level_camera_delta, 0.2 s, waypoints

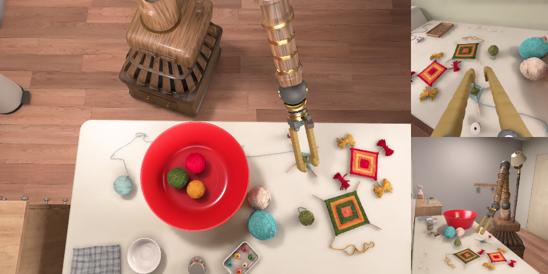R 394 1113 162, 32 64 -69, -90 -2 -44, 30. Camera 1218, -1 97 24, 100 1 0

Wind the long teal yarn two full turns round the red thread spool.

R534535504503495499500
